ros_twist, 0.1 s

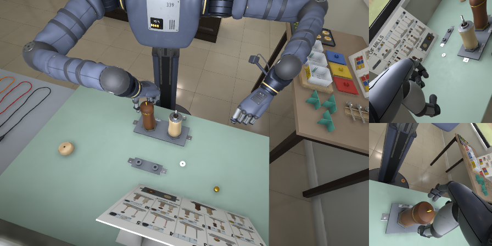R 404 -52 173, 1 0 -100, -77 64 -1, 69, tips 15 5 124, 24 88 126, 6 88 125, -10 41 62, -21 39 58. L 472 298 192, 0 0 -100, -64 76 0, 25, tips 16 -19 107, 16 -75 107, 6 -43 74, -10 -41 66, -21 -39 60. Base. Camera 847 41 711, -55 8 -83, 1 100 9

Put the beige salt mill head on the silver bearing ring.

right_twist: {linear: {x: 0.003, y: 0.009, z: 0.079}, angular: {x: 0.00, y: 0.00, z: 0.00}}
right_gripper: {position: 0.069}
right_thumb: {thumb_x: 0.000, thumb_y: 0.000, thumb_z: 0.000}
right_index: {index_x: 0.000, index_y: 0.000, index_z: 0.000}
right_middle: {middle_x: 0.000, middle_y: 0.000, middle_z: 0.000}
right_ring: {ring_x: 0.000, ring_y: 0.000, ring_z: 0.000}
right_little: {little_x: 0.000, little_y: 0.000, little_z: 0.000}
left_twist: {linear: {x: 0.000, y: 0.000, z: 0.000}, angular: {x: 0.00, y: 0.00, z: 0.00}}
left_gripper: {position: 0.025}
left_thumb: {thumb_x: 0.000, thumb_y: 0.000, thumb_z: 0.000}
left_index: {index_x: 0.000, index_y: 0.000, index_z: 0.000}
left_middle: {middle_x: 0.000, middle_y: 0.000, middle_z: 0.000}
left_ring: {ring_x: 0.000, ring_y: 0.000, ring_z: 0.000}
left_little: {little_x: 0.000, little_y: 0.000, little_z: 0.000}
cmd_vel: {linear: {x: 0.000, y: 0.000}, angular: {z: 0.00}}
